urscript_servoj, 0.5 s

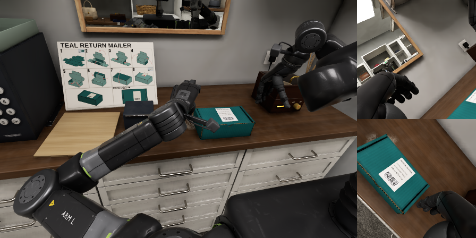R joints 115 46 -75 100 96 -105 45, 452 -206 181, -36 -8 -93, 92 15 -37, 96, tips 15 -13 122, 21 105 124, 4 108 125, -12 108 121, -28 104 103. L joints 71 47 -50 135 28 -61 54, 496 66 172, 62 -36 -70, -61 35 -71, 75, tips 15 -2 124, 21 -92 126, 4 -92 125, -13 -92 122, -27 -92 108. Torso joints 215. Base. Camera -16 250 485, 79 -21 -58, -22 -97 6
servoj([2.0032, 0.8023, -1.3050, 1.7419, 1.6677, -1.8356, 0.7865]) # right
rq_move(0) # right
set_thumb([0.015, -0.013, 0.122]) # right
set_index([0.021, 0.105, 0.124]) # right
set_middle([0.004, 0.108, 0.125]) # right
set_ring([-0.012, 0.108, 0.121]) # right
set_little([-0.028, 0.104, 0.103]) # right
servoj([1.2432, 0.8138, -0.8767, 2.3529, 0.4845, -1.0655, 0.9481]) # left
rq_move(56) # left
set_thumb([0.015, -0.002, 0.124]) # left
set_index([0.021, -0.092, 0.126]) # left
set_middle([0.004, -0.092, 0.125]) # left
set_ring([-0.013, -0.092, 0.122]) # left
set_little([-0.027, -0.092, 0.108]) # left
set_torso([0.215])
set_base([0.000, 0.000, 0.0000])

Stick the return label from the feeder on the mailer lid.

set_index([0.021, 0.107, 0.124]) # right
set_middle([0.004, 0.108, 0.124]) # right
set_little([-0.028, 0.105, 0.101]) # right
servoj([1.2458, 0.8141, -0.8746, 2.3611, 0.4870, -1.0741, 0.9512]) # left
set_little([-0.028, -0.094, 0.107]) # left
set_base([0.000, 0.000, 0.0002])
